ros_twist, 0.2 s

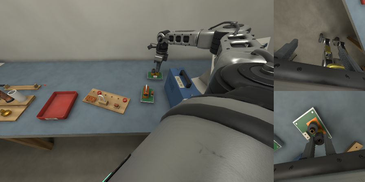R 408 -555 70, -1 0 -100, 36 -93 0, 24. L 324 291 314, 0 0 -100, 0 -100 0, 110. Base. Head -43 49. Camera 97 -54 483, 48 -45 -75, -69 -73 0

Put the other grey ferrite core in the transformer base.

right_twist: {linear: {x: 0.003, y: 0.001, z: -0.056}, angular: {x: 0.00, y: 0.00, z: 0.00}}
right_gripper: {position: 0.018}
left_twist: {linear: {x: 0.000, y: 0.000, z: 0.000}, angular: {x: 0.00, y: 0.00, z: 0.00}}
left_gripper: {position: 0.110}
cmd_vel: {linear: {x: 0.000, y: 0.000}, angular: {z: 0.00}}
head: {pan: 0.00, tilt: 0.00}
